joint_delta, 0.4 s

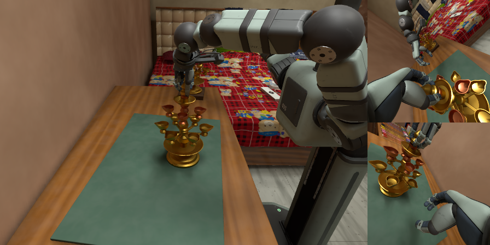R joints 149 49 45 112 40 -23 -49, 482 -178 208, -9 12 -99, 84 55 -1, 35, tips 13 16 104, 20 63 105, 5 63 105, -8 34 55. L joints 144 20 47 88 14 -52 -69, 489 18 274, 1 0 -100, -13 99 0, 20, tips 17 -23 104, 21 -55 105, 5 -55 105, -9 -37 47. Torso joints 618. Base. Camera 508 693 547, -2 -87 -50, -100 1 2

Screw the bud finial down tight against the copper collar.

R501501500501500500500501t500500500i500500500m500500500r500500500 L517490506463503455509505t499503500i500496500m500496500r500501501 B500500500
